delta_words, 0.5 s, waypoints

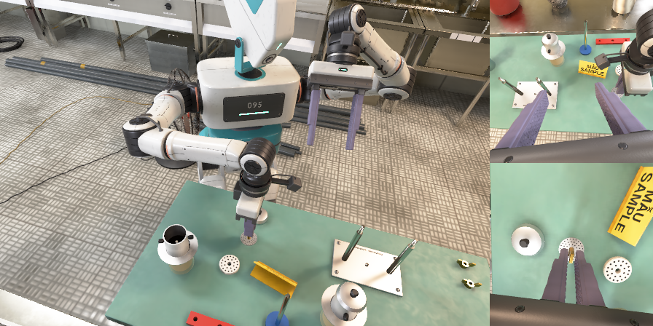R 45 652 429, 0 100 0, -28 0 -96, 12. L 207 401 492, -8 77 -64, -99 0 13, 74. Base. Camera 699, 3 69 72, 100 -5 0

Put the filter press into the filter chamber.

R left 2 up 15 near 1 ccw 2 close 12 L left 4 down 3 near 2 cw 1 B500500500
